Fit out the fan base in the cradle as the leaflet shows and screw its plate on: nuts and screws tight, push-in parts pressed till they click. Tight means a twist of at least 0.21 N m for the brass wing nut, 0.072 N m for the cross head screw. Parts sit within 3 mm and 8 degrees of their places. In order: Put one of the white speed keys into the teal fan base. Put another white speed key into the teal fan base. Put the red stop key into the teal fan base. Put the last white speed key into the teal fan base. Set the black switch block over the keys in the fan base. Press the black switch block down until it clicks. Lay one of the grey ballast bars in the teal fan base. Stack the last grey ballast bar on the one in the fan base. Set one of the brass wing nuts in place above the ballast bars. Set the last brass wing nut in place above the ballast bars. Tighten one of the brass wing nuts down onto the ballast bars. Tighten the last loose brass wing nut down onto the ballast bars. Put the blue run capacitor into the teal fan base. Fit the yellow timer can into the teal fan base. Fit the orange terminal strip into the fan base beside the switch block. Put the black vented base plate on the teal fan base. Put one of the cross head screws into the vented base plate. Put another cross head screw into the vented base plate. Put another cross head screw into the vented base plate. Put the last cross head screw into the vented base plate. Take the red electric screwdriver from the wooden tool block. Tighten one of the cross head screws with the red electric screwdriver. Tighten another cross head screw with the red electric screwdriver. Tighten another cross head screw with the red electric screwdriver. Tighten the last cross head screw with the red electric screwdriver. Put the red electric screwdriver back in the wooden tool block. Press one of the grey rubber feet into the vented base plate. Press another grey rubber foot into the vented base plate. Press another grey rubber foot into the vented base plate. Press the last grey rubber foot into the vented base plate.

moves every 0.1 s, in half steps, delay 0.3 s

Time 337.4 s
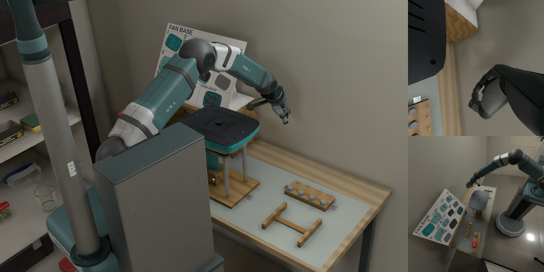C533 R556733627540590483516511598000t517538606i519550607m507544568e485631553

R405466542500484500500
R402470541500484500500
R399474539500482500500
R397478538498482501500
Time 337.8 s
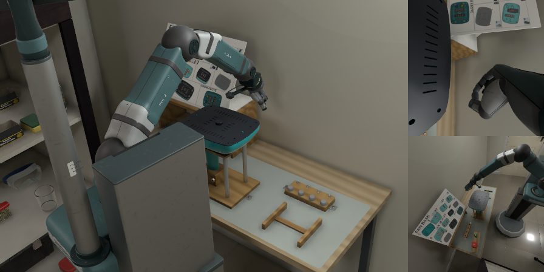C533 R537723637542590489504510599000t517538606i519550607m507544568e474623554

R397484538499482503500
R398496536501482502500
R397510532500482500500
R413526525500486500500
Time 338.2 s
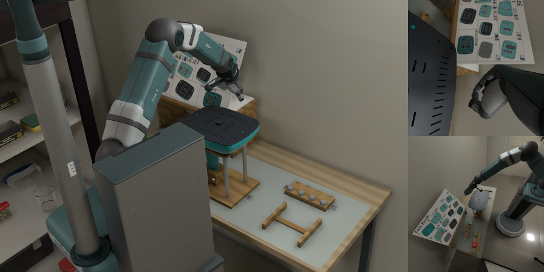C533 R517717645544590494491510599000t517538606i519550607m507544568e465617555

R439538515500490500500
R466534507
R484516504
R494504502500500500500
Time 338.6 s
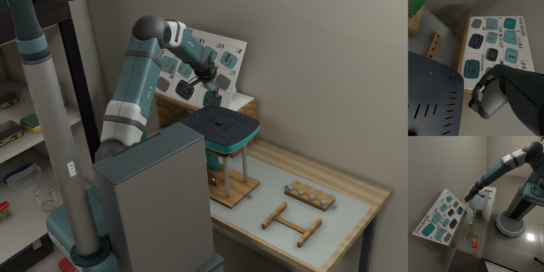C533 R497719652544590500479510597000t517538606i519550607m507544568e457616557

hold
hold
hold
hold
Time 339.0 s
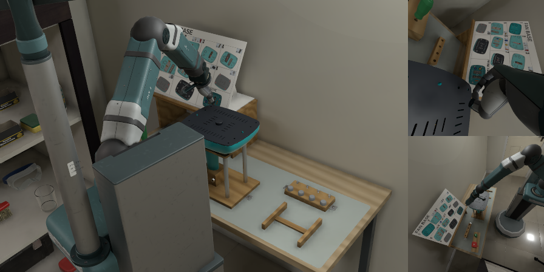C533 R492723653544590501477510597000t517538606i519550607m507544568e456618559

hold
R528482489498506501500i500500499m500500501
R560466477498512501500t500497501i499505500m500500502
R584468463500516500500t500493502i498511501
R595482456500518500500t500491501i498512501m500500502
R602496454500520500500m500500502
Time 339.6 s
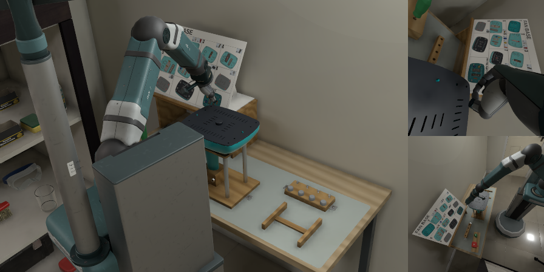C533 R496721651543590499479511597000t517538606i519551607m507544568e457617559

R606504452500520500500m500500502
R605510450500520500500m500500502
R603516449500518500500m500500503
R603522449499518498500
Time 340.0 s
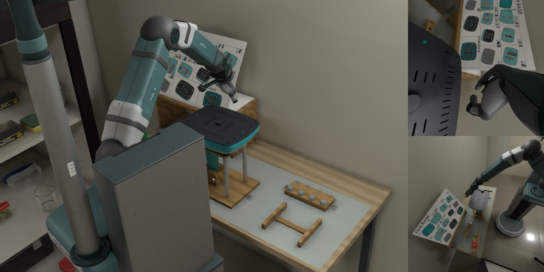C533 R516718642543590493493511599008t517530607i518563608m507544571e463616554

R601528450500518500500
R599532451500518500500
R595540448500518500500
R591548447501516497500
